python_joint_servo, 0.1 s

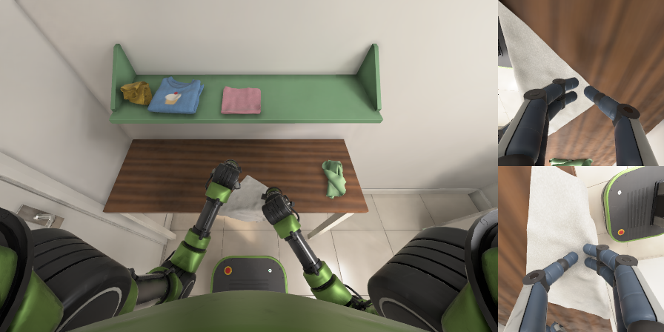R joints -32 -20 122 -27 -66 -133, 381 -85 819, 9 7 -99, -98 18 -7, 7, tips 0 -13 145, 12 12 147, -12 12 147. L joints -25 -5 115 -17 -69 -148, 481 60 858, 9 -11 -99, 99 9 8, 8, tips 0 13 145, 12 -12 147, -12 -12 147. Torso joints 625. Base. Camera 100 0 1616, 52 0 -85, 0 -100 0
right.servo_j([-0.560, -0.354, 2.130, -0.476, -1.153, -2.322])
right.gripper.move(0.007)
right.move_thumb(0.000, -0.013, 0.145)
right.move_index(0.012, 0.012, 0.147)
right.move_middle(-0.012, 0.012, 0.147)
left.servo_j([-0.432, -0.079, 2.005, -0.298, -1.198, -2.579])
left.gripper.move(0.008)
left.move_thumb(0.000, 0.013, 0.145)
left.move_index(0.012, -0.012, 0.147)
left.move_middle(-0.012, -0.012, 0.147)
torso.move(0.625)
base.move(0.000, 0.000, 0.000)

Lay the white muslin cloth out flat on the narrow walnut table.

right.servo_j([-0.559, -0.355, 2.125, -0.475, -1.150, -2.319])
right.gripper.move(0.012)
right.move_index(0.012, 0.020, 0.150)
right.move_middle(-0.012, 0.012, 0.146)
left.servo_j([-0.443, -0.063, 1.989, -0.307, -1.214, -2.575])
left.gripper.move(0.009)
left.move_middle(-0.012, -0.012, 0.146)
